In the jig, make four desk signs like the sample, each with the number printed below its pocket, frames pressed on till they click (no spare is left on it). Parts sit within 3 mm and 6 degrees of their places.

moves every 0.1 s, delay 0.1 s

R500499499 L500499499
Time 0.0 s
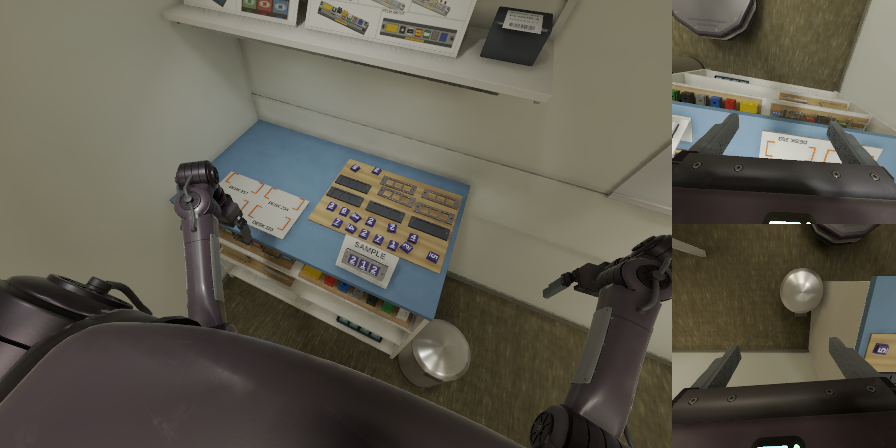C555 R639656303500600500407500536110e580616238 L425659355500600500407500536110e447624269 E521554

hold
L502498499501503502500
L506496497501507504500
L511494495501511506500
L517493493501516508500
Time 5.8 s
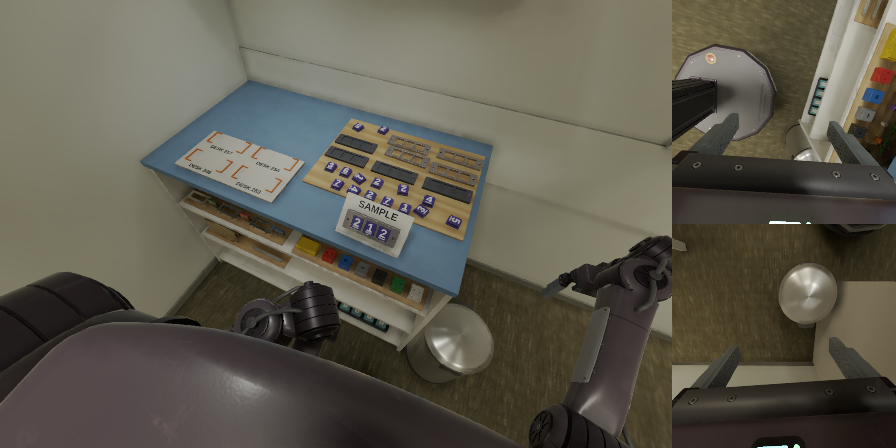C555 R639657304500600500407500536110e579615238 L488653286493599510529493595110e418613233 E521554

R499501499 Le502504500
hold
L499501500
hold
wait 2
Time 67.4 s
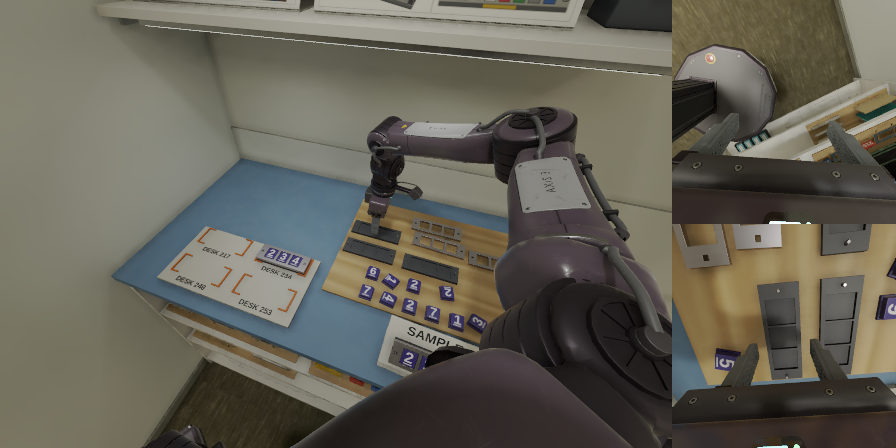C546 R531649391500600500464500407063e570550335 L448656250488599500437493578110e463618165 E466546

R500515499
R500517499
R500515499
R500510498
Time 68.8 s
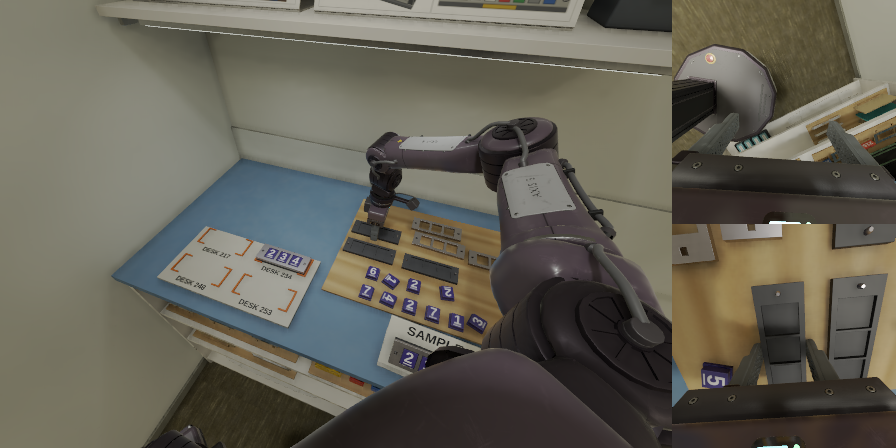C546 R531658392500600500464499407051e567554336 L448656250488599500438493578110e463618165 E466546

R500498498501500500490
R500493499500500500490
R499487499
R499481499
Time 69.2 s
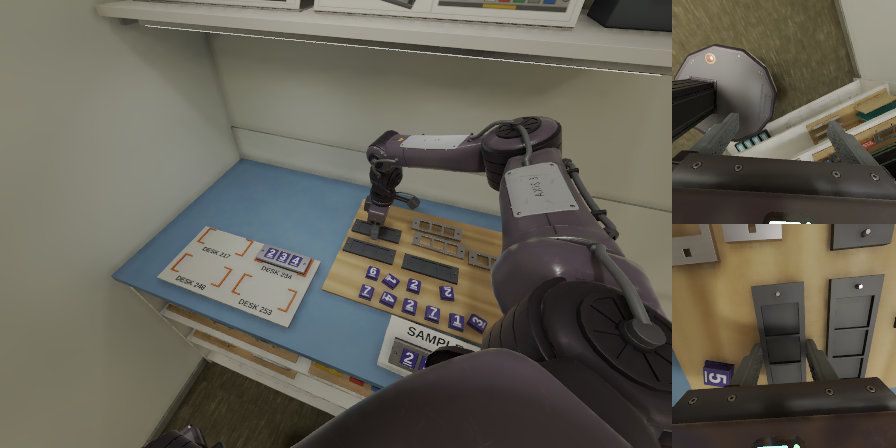C546 R531656392500600500464500407051e568554335 L448656250488599500437493578110e463618165 E466546

R500477499
R500480498
R500485498
R500492499
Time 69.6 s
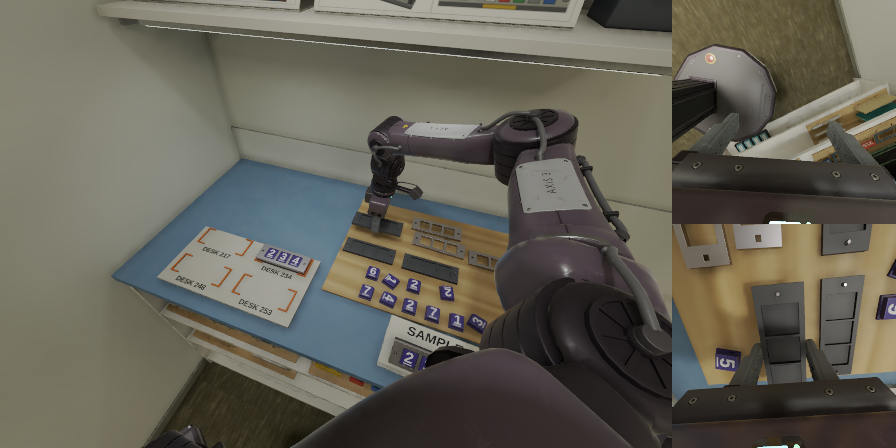C546 R531648391500600500464500407051e570551335 L448656250488599500437493578110e463618165 E466546

hold
hold
R500499498
hold
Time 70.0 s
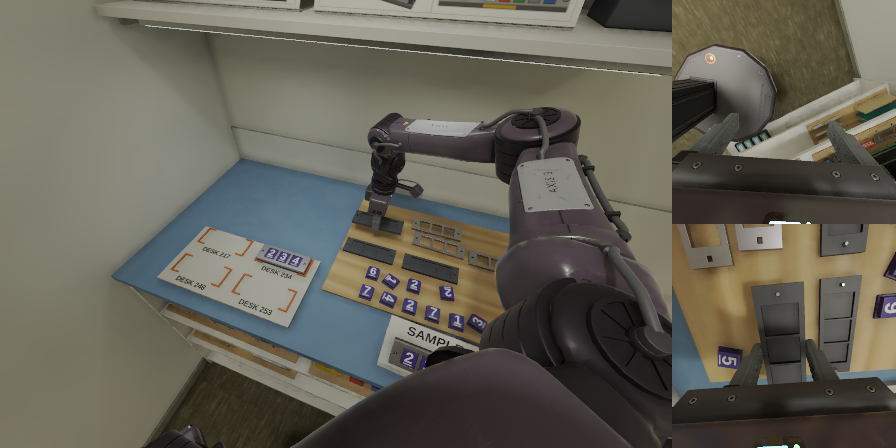C546 R531647391500600500464500407051e570550334 L448656250488599500437493578110e463618165 E466546

B504504496
B512512488
B521521479
B529529473
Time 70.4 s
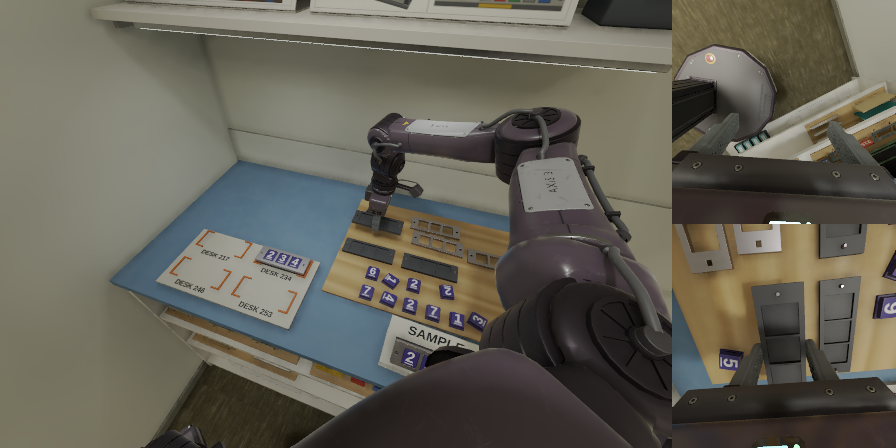C546 R530647392499600500464500407051e569550335 L446655250488599500438492578110e464618165 E465546

B536535467
B541539462
B544541459
B546543457
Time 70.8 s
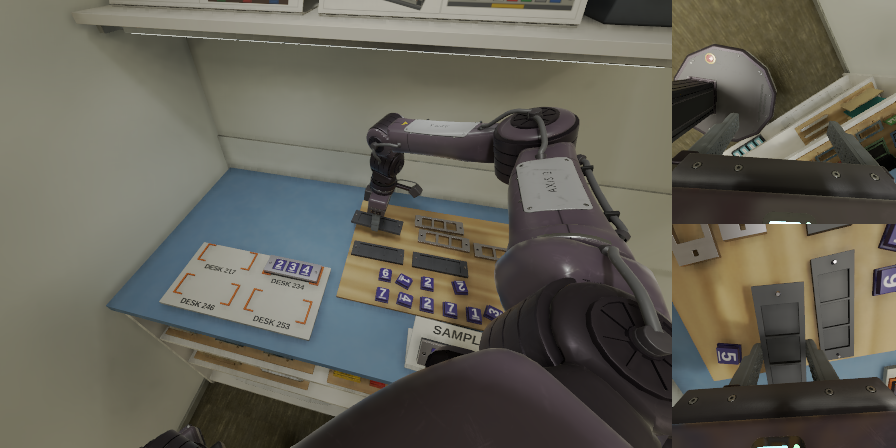C546 R531647392500600500465500406051e571550335 L447656250488599500437493578110e468618164 E466546

B545542457
B543540459
B539537463
B533532468
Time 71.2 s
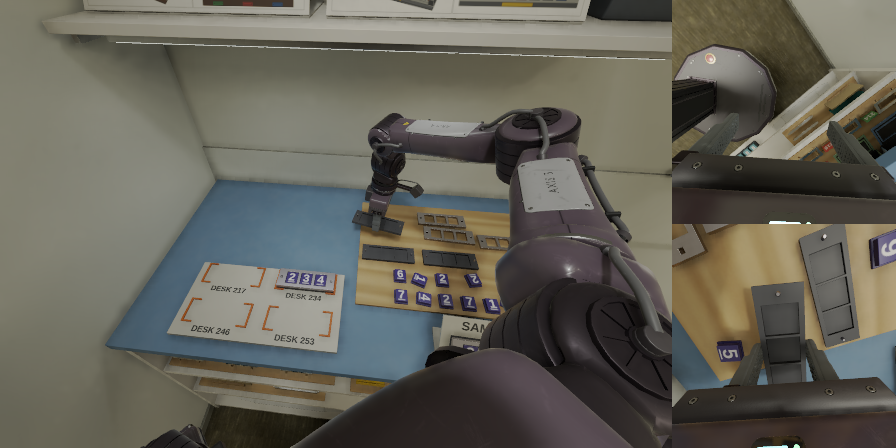C546 R532647391500600500464500407051e572550335 L448656250488599500437493578110e468618164 E466546

B527526474
B519519482
B510510490
hold
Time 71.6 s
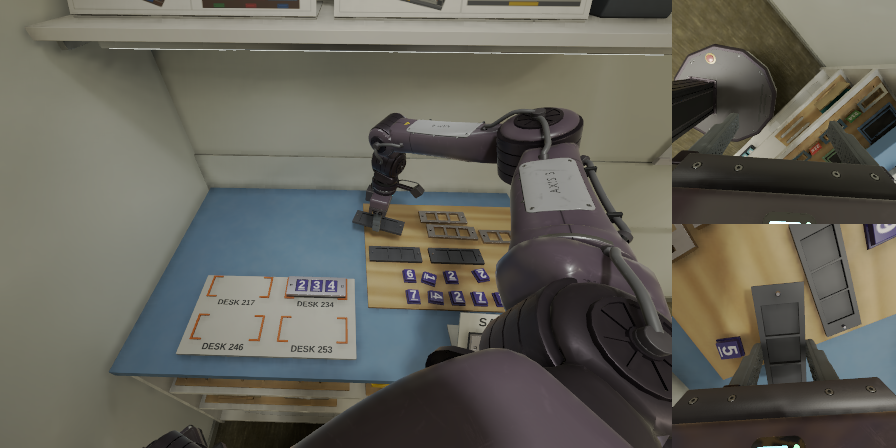C546 R532647391500600500464500407051e572550334 L448656250489599500437493578110e465618164 E466546

hold
hold
hold
hold
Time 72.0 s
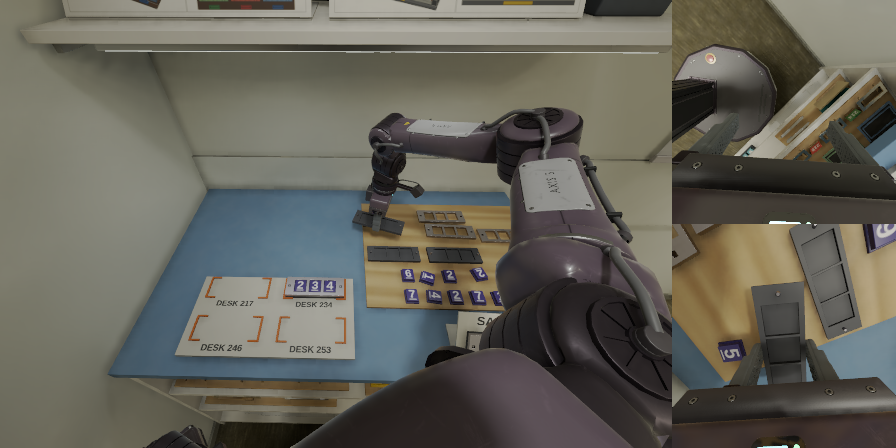C546 R531647391499600500464500407051e570550334 L447655250488599500438493578110e462618165 E465546

hold
hold
hold
R498499497
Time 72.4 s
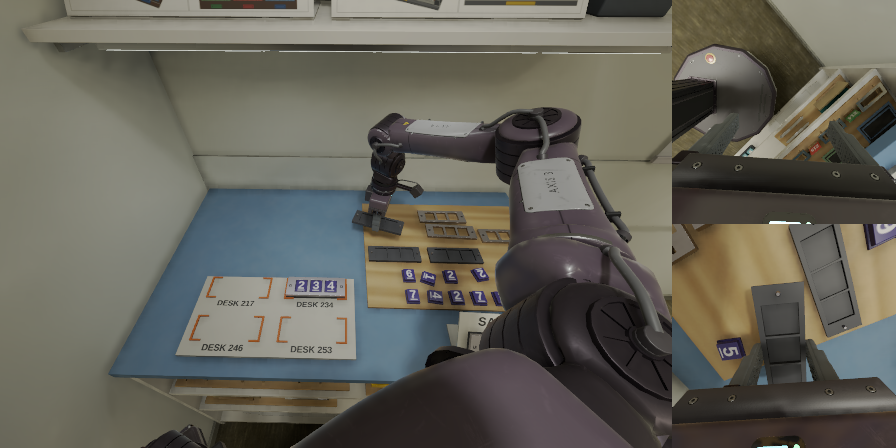C546 R532647391500600500464500407051e570550334 L448656250488599500437493578110e464618165 E466546

R493499495500499500500
R483498491500498500500
R473498486500497500500
R463499479500496500500
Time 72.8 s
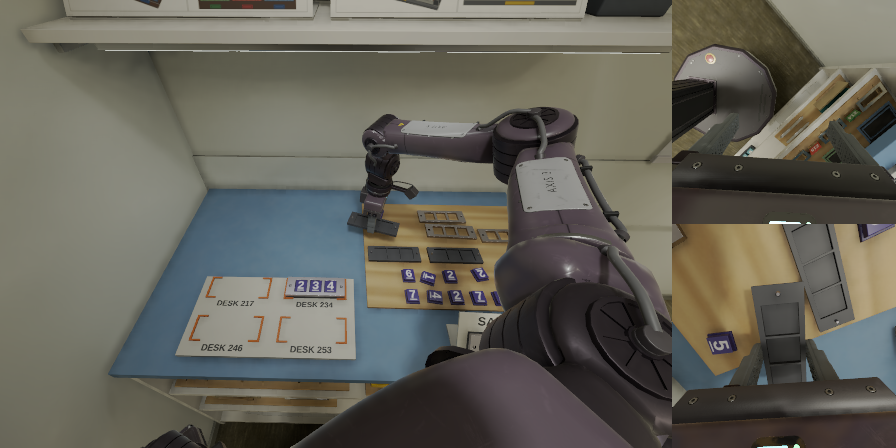C546 R526647389500600500466500406051e569550335 L447656250488599500438493578110e463618165 E466546

R455499474500496500500
R450498472500495500500e477497507
R448499472500495500500 Le501501502
R448499472500495500500
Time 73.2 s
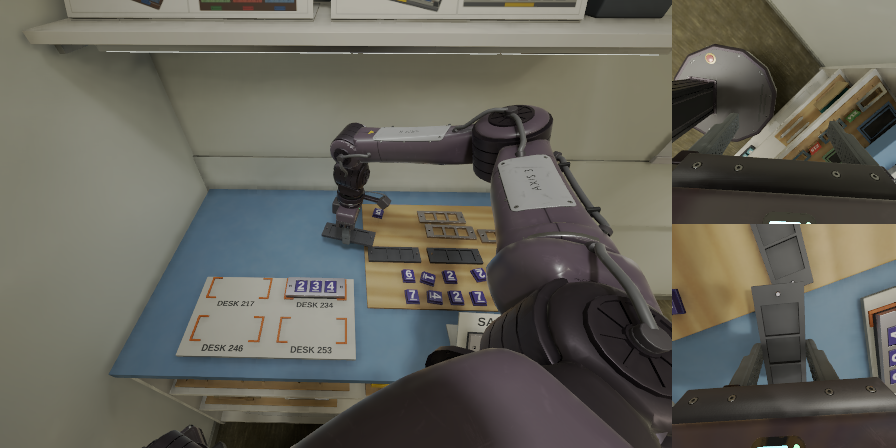C546 R506647378500600500473500404051e563550337 L448656250488599500437493578110e463618165 E466546

R449499472500495500500
R449498473500494500500e462498504
R449499472500494500500
R449499472500495500500
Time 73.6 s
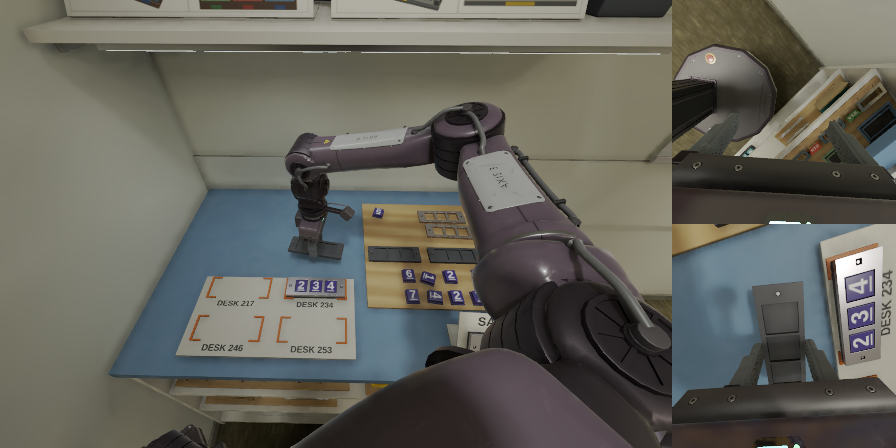C546 R483647366500600500481500402051e548550339 L448656250488599500437493578110e464618165 E466546

R449499472500495500500
R449498472501495501500
R449499472501495501500
R450503473500495500500e451505487
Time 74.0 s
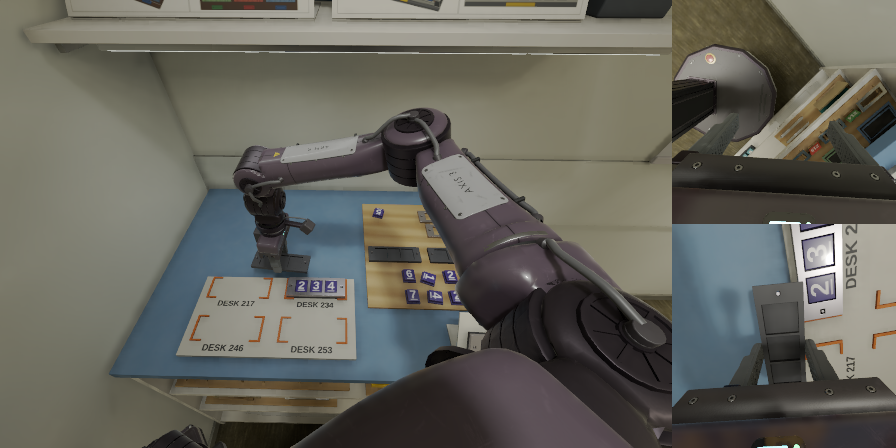C546 R460647354500600500489500401051e530552338 L448656250488599500438493578110e464618165 E466546

R452506474500495500500e451504483
R460507478500496501500
R470508483500497501500
R483507490500498500500
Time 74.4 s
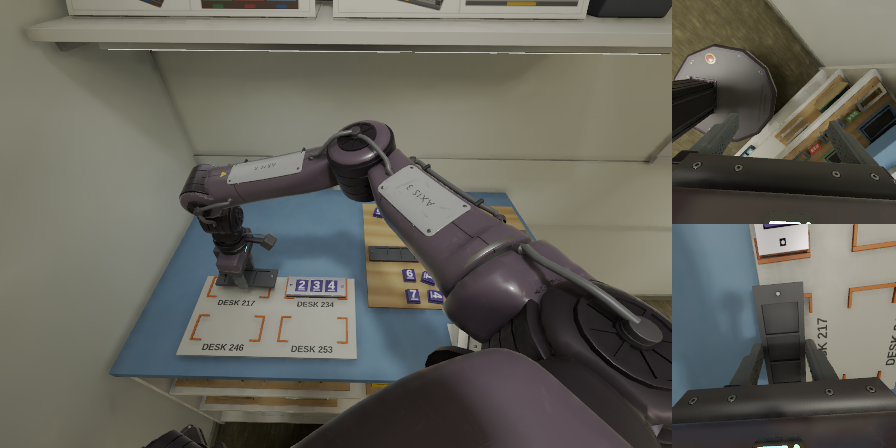C546 R441650344500600500495500400051e511554332 L448655250488599500437493578110e464618165 E466546

R493504495
R498501498
hold
hold
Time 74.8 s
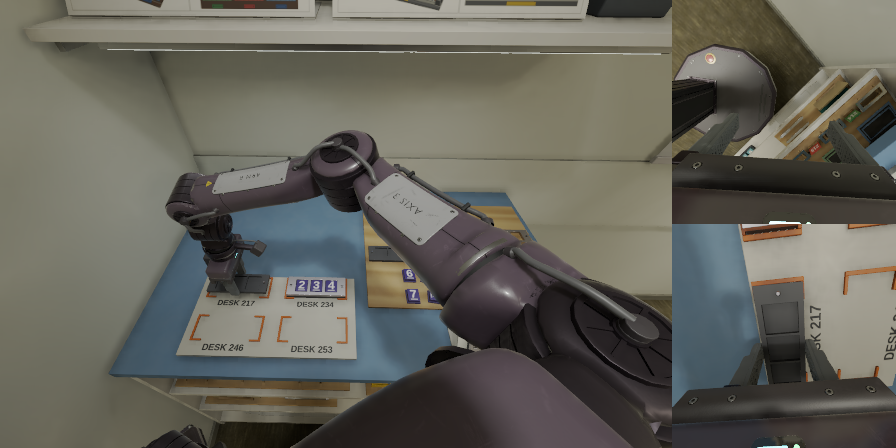C546 R437652342500600500497500400051e505556329 L448655250488599500437493578110e464618165 E466546

hold
hold
R502499500
hold
R502499500
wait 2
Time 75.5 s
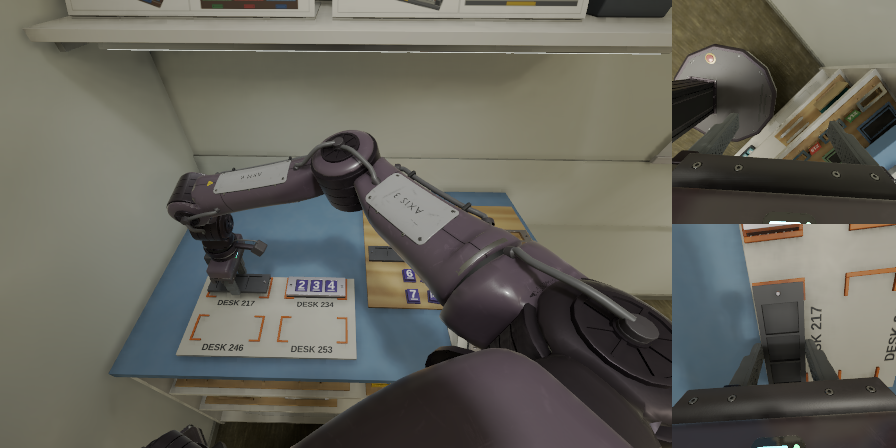C546 R438652343500600500497500400051e505556329 L448655250488599500437493578110e464618165 E466546

hold
R500502499500499500500
R500505499
R500507499
R500506499
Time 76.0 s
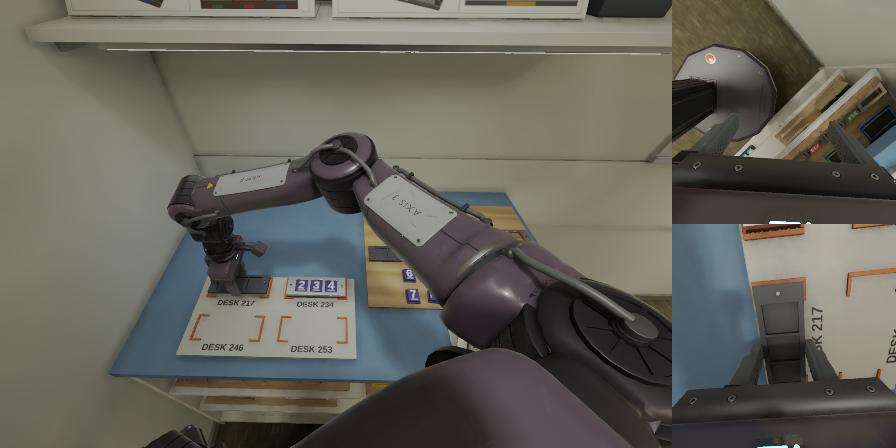C546 R437653342500600500498500400051e505557328 L448655250488599500437493578110e464618165 E466546

R501505499
R501503499
R501502500
hold
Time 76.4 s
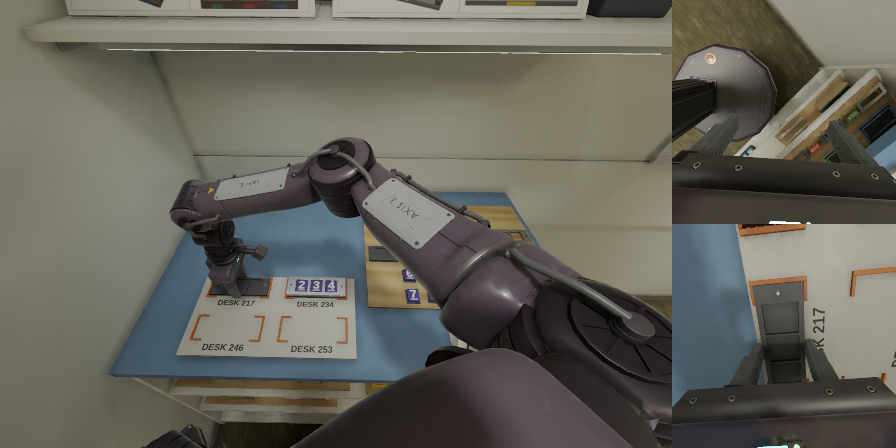C546 R437656342500600500498500400051e504558328 L448655250488599500437493578110e464618165 E466546

hold
R501500500500500500510
R501500499500500500508
hold
hold
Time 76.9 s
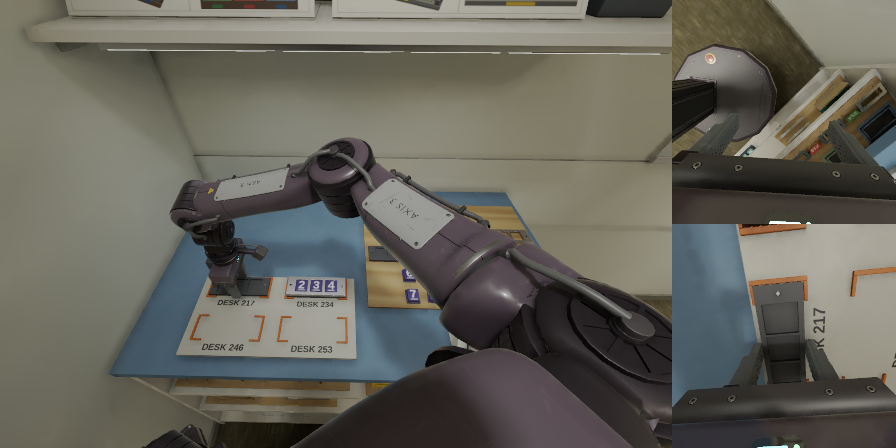C546 R437656342500600500498500400059e504558328 L448656250488599500437493578110e464618165 E466546

hold
hold
R501495499
R501489500
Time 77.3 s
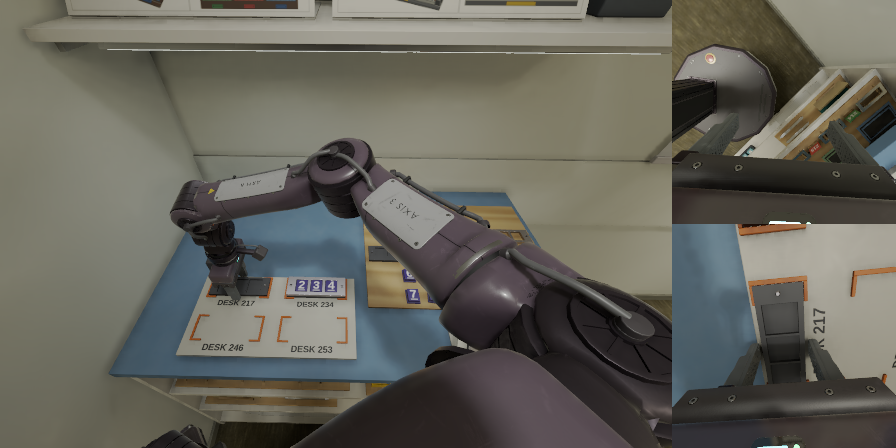C546 R437656342500600500498500400059e504558328 L448655250488599500437493578110e464618165 E466546

R503485500
R505484499
R513486500500500500485
R525488501e523485513
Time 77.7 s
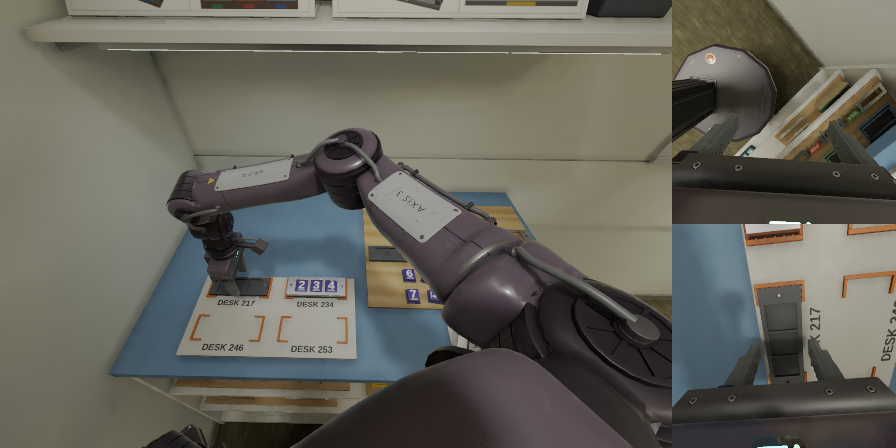C546 R439650342500600500498500400059e506555329 L448656250488599500437493578110e464618165 E466546

R540491502e536482516
R553495502e549486518
R559498502500501500500
R561499503
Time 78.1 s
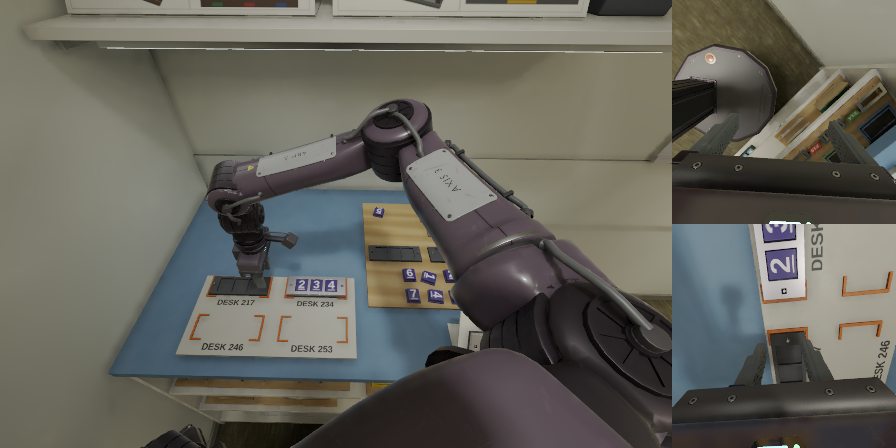C546 R458646343500600500497500400044e523548336 L448655250489599500438493578110e464618165 E466546

R562499503
R562499502
R561500502e557496496
R561500502e555497491
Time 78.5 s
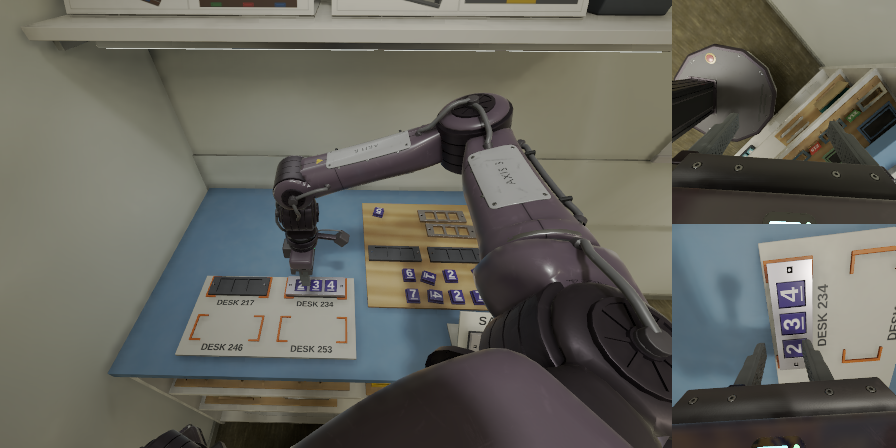C546 R485646345499600501497500400044e549547339 L448655250488599500437493578110e464618165 E466546

R561500502e557503485 Le500501502
R561500502
R562499503
R561499503500501500500
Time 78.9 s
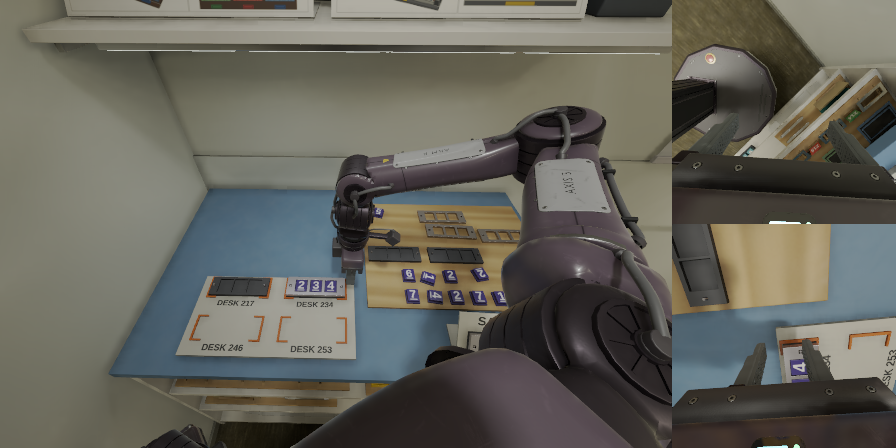C546 R512647346500600500497500400044e575549332 L448656250488599500437493578110e464618165 E466546

R560499502
R561499501
R561499502
R561499502
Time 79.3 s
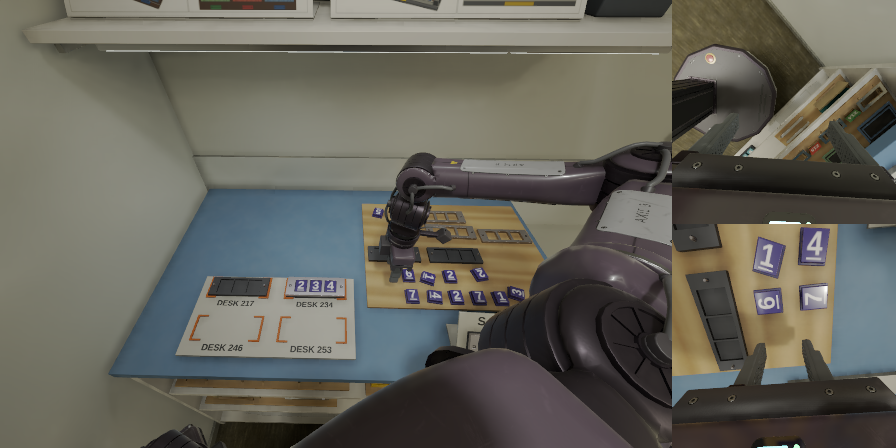C546 R539647348499600500496500400044e598553316 L447656250488599500438493578110e463618165 E466546

R560500502
R559502502500501499500
R553502502
R543502501e510496479
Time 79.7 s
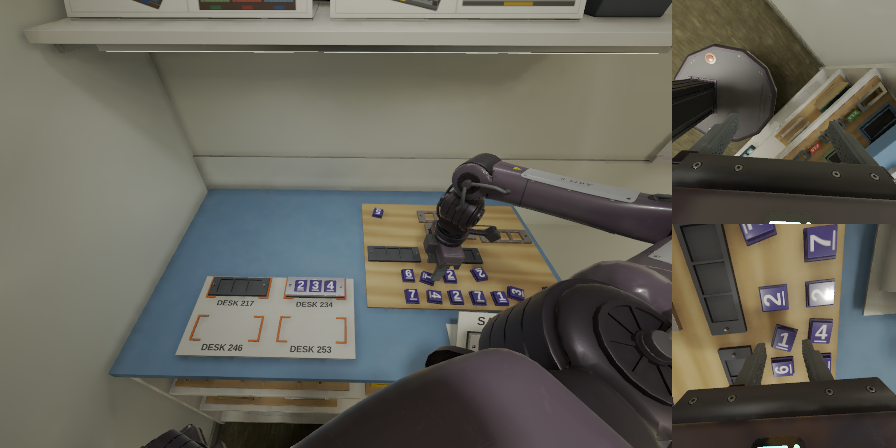C546 R566648349499600500495500400044e610557298 L447656251488599500438493578110e463618166 E466546

R530502501e506493487
R515501500
R505500500
hold
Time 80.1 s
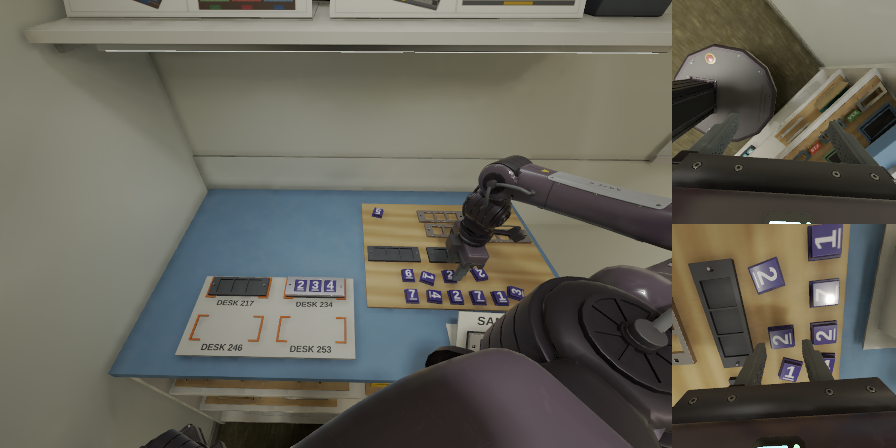C546 R577648350500600500495500400044e613555291 L447656251488599500438493578110e463618166 E466546

R500499499
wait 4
R498499498
hold
hold
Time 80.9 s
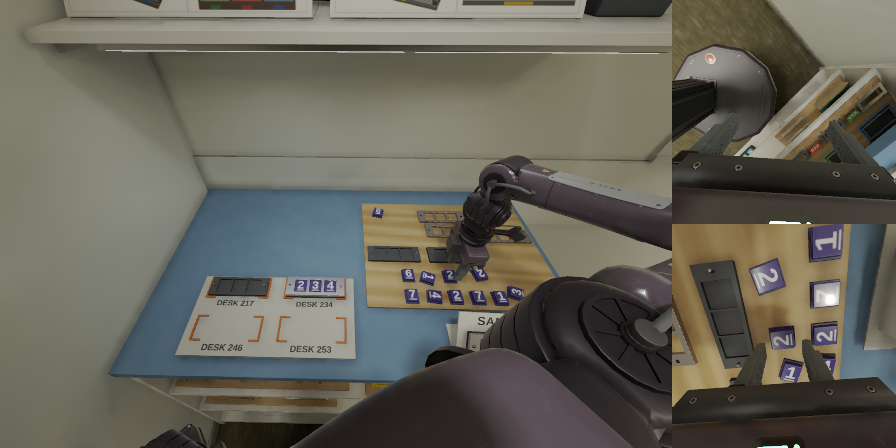C546 R577648350500600500495500400044e613555291 L447656251488599500438493578110e463618166 E466546

hold
R500506500500499500500
R500513501
R500515501500499500500
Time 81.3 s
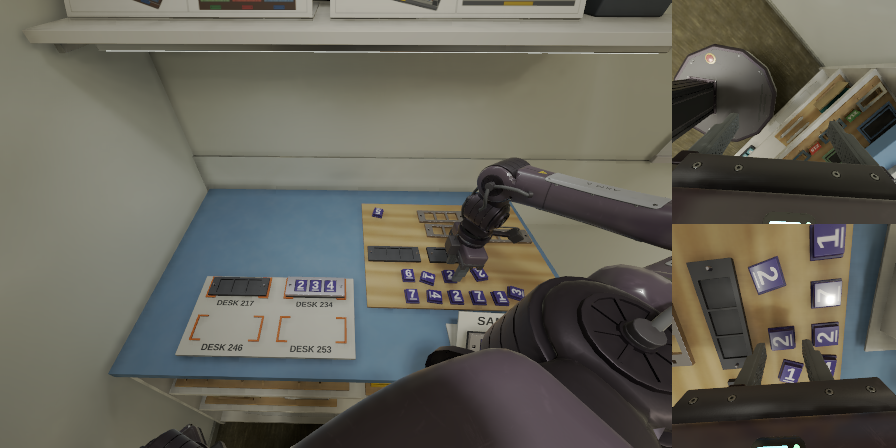C546 R577651350500600500496500400044e613555292 L447656251488599500438493578110e463618166 E466546

R500513500
R499509499
R500505498501500500460
R500502499501500500460
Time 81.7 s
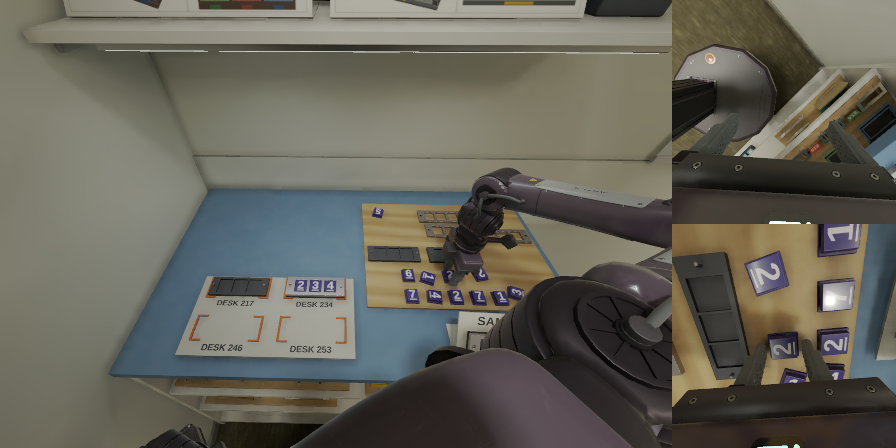C546 R577656351500600500497500400044e612555294 L447656251488599500437493578110e463618166 E466546

R500500499500500500460
hold
hold
R500499499500500500490
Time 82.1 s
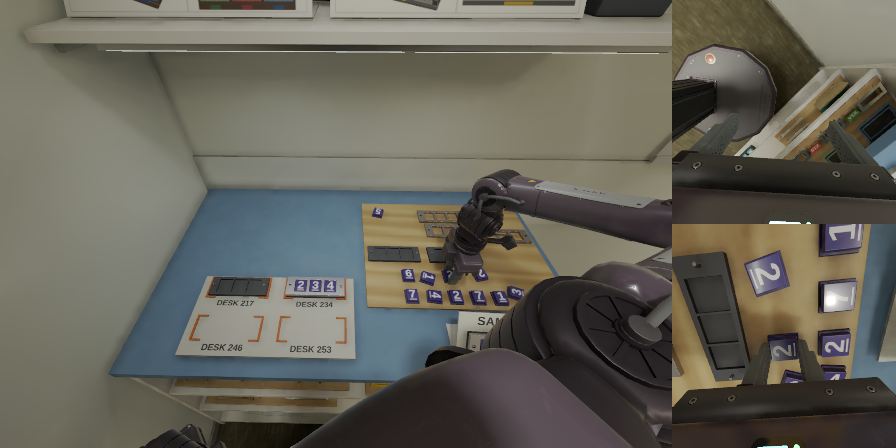C546 R577657351500600500497500400032e612555295 L447656251488599500438493578110e463618166 E466546

R500498498500500500490
R500493498500500500490
R499487499
R497483499
R493483498
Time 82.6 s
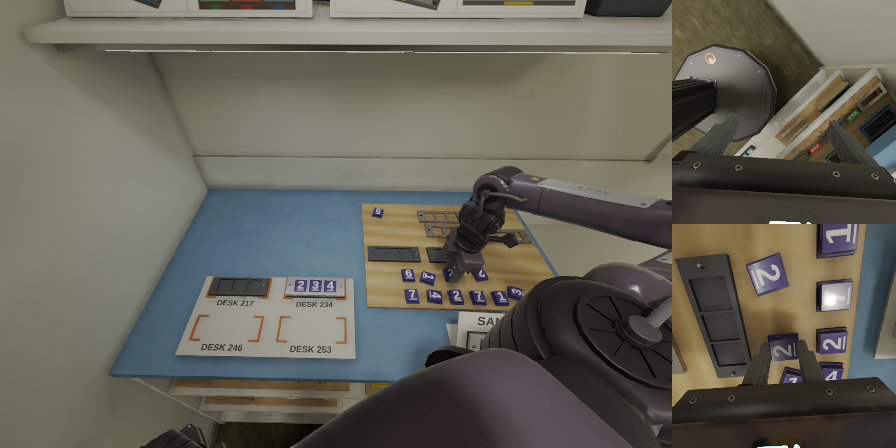C546 R577654351500600500497500400032e612555294 L447656251488599500438493578110e463618166 E466546

R482485498
R469488498
R456492497
R446496496
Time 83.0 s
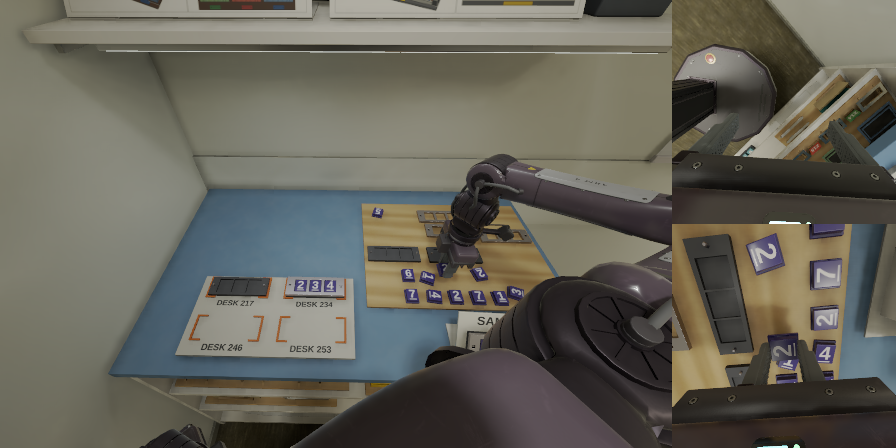C546 R569648350500600500497500400032e611554296 L447656251488599500438493578110e463618166 E466546

R441498496
R440499496
R440499495
R440499495e463497539
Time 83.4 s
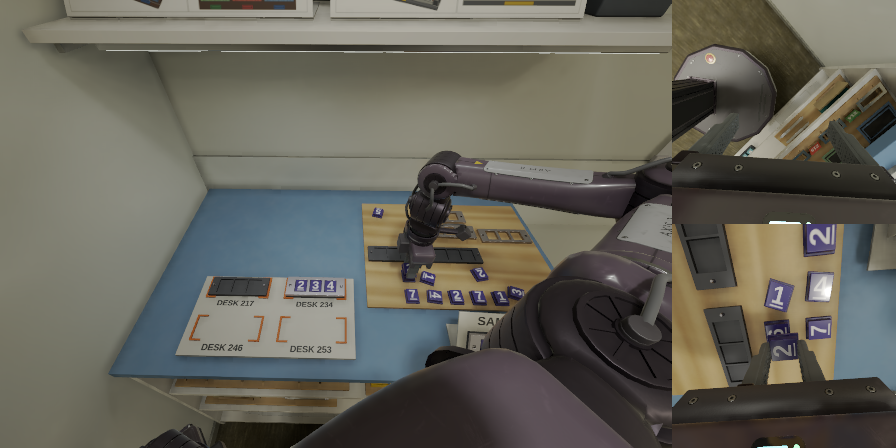C546 R544647349500600500497500400032e602554312 L447656251488599500437493578110e463618166 E466546

R440499496e458496538
R440499496e455496535
R441499495
R441498496
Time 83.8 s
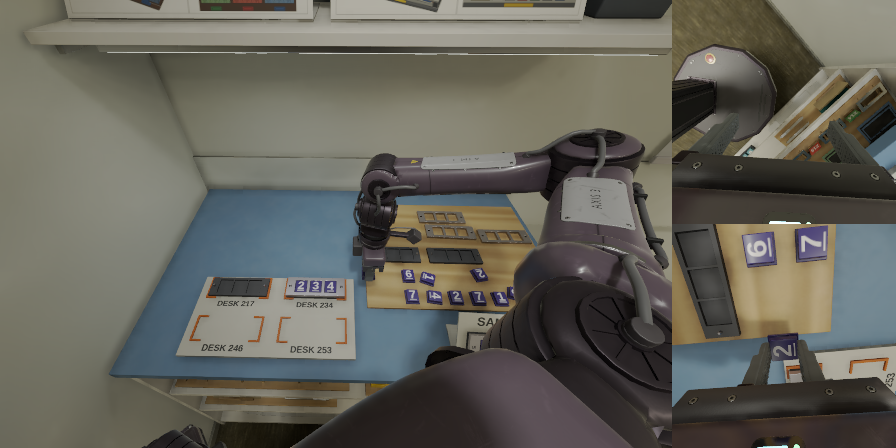C546 R517647347500600500497500400032e583553328 L447656250488599500438493578110e463618165 E466546

R440498496
R440499495
R440499495e441500513
R441499495e440492507 Le500500500
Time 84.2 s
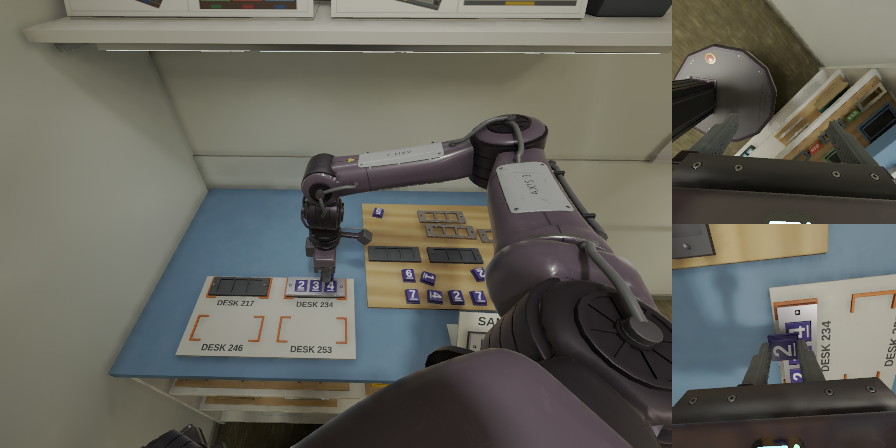C546 R491647346500600500497500400032e559554338 L448656250488599500437493578110e464618165 E466546

R440499495e438490501
R440499496e439490496
R441498496e440495490
R441498497501499500500e440501485
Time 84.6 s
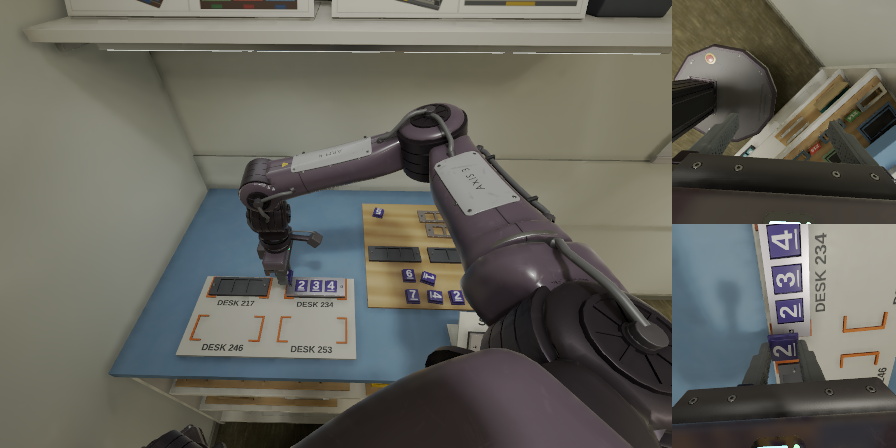C546 R464647344500600499497499400032e532550339 L448656250488599500437493578110e464618165 E466546

R442501496
R445503496
R454504496
R465504497
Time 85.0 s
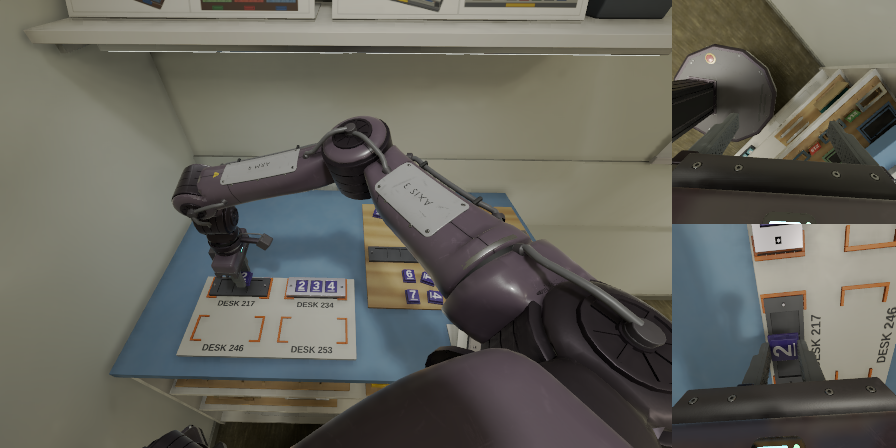C546 R439648343501600500497500400032e506553329 L448656250488599500438493578110e464618165 E466546

R479503499
R491502499
hold
R501499500500500501500
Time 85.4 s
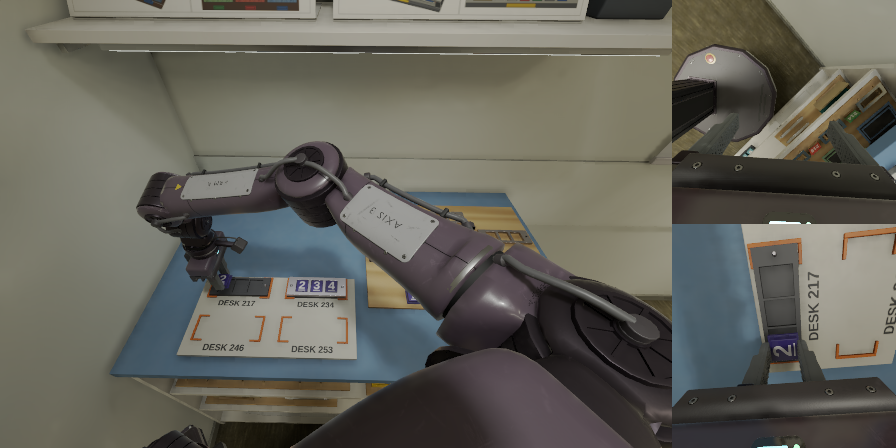C546 R428649343500600500497500400032e494556321 L448656250488599500438493578110e464618165 E466546

hold
hold
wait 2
R503500499
R504500499
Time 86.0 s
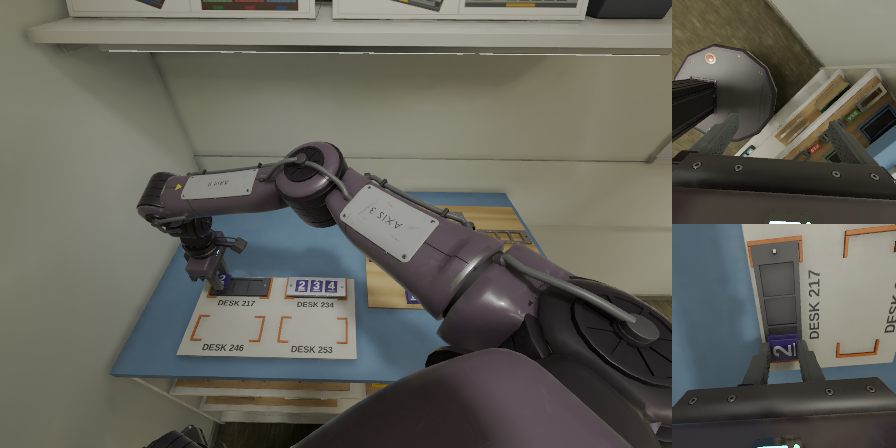C546 R427649343500600500497500400032e494556321 L448656250488599500437493578110e464618165 E466546

hold
hold
hold
R501505500
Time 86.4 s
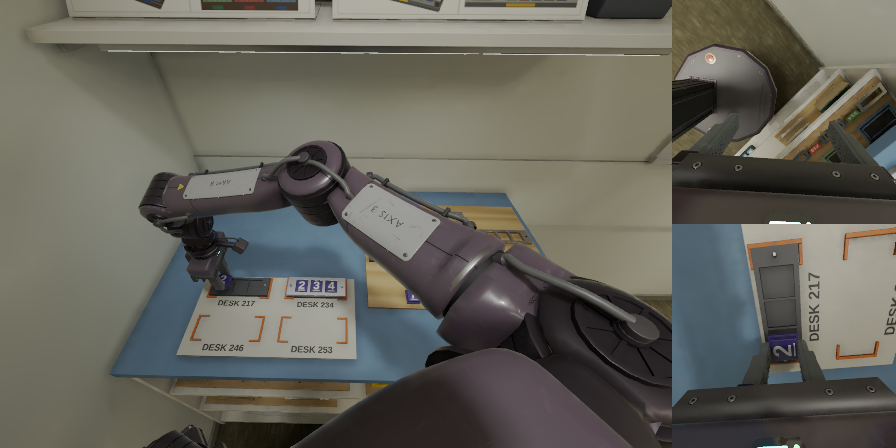C546 R428650342500600500497500400032e495556321 L448656250488599500437493578110e464618165 E466546

R501510500
R501509500500499500500
R501506500
R501505499500500500500
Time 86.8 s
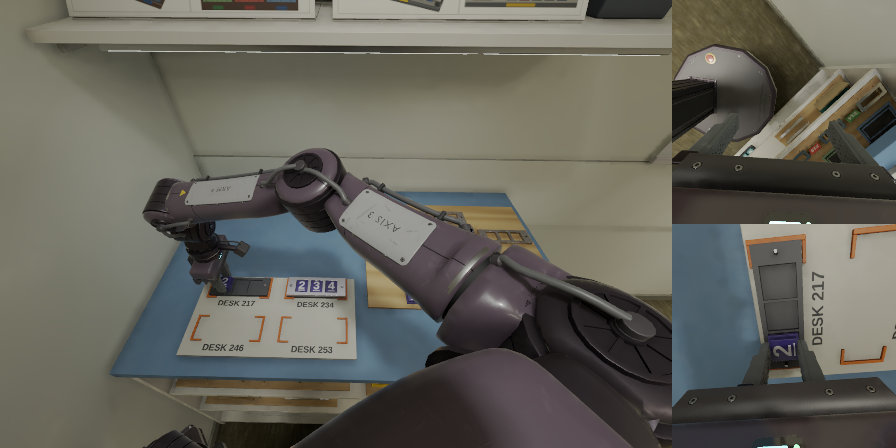C546 R428653343500600500498500400032e494558320 L448656250488599500437493578110e464618165 E466546

R501505498
hold
hold
R502502498
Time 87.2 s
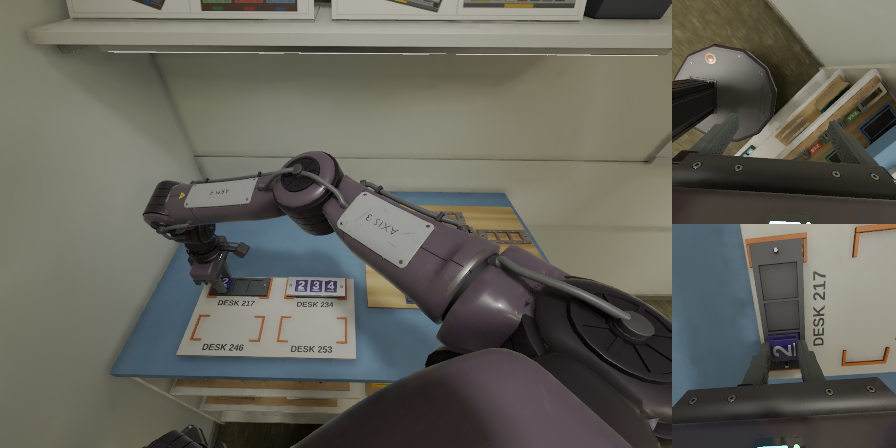C546 R427654343500600501498501400032e493559320 L448656251488599500438493578110e463618166 E466546

R502499498
R501499498
hold
R501500497
